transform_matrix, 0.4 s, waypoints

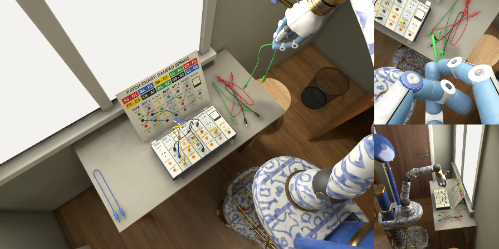R 488 -47 476, 24 17 -96, 2 -99 -17, 11, tips 0 28 102, 2 7 144, -4 -3 144. Base. Camera 263 434 995, 30 -22 -93, -58 -82 1
matrix: 0.971 0.016 0.240 0.488 -0.025 -0.985 0.168 -0.047 0.239 -0.169 -0.956 0.476; gripper: 0.011; thumb: 0.000 0.028 0.102; index: 0.002 0.007 0.144; middle: -0.004 -0.003 0.144
base: 0.000 0.000 0.000

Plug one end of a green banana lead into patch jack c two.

matrix: 0.984 0.010 0.177 0.413 -0.019 -0.986 0.166 -0.039 0.176 -0.166 -0.970 0.505; gripper: 0.009; thumb: 0.000 0.028 0.101; index: 0.004 0.002 0.144; middle: -0.003 0.003 0.144
base: 0.000 -0.001 0.000
